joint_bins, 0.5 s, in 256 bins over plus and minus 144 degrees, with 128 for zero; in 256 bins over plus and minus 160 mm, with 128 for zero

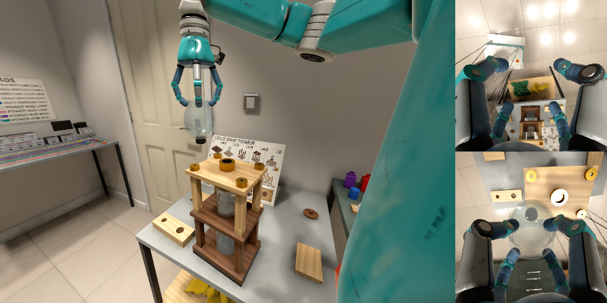R joints 73 72 -51 105 -82 103 90, 440 -323 474, 1 0 -100, -77 64 -1, 48, tips 0 -30 122, 30 0 122, 0 32 122, -31 0 122. L joints 69 84 -32 128 -63 109 117, 307 320 534, 0 0 -100, 63 77 0, 77, tips 0 45 123, 45 0 123, 0 -46 123, -46 0 123. Torso joints 591. Base. Head -50 20. Camera 136 -71 486, 60 -72 -34, -77 -64 0

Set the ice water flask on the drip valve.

120 139 131 140 131 123 125 68 128 128 128 128 128 128 128 128 128 128 128 128 128 128 128 128 128 128 128 157 128 128 128 128 128 128 128 128 128 128 128 128 128 128 128 128 128 128
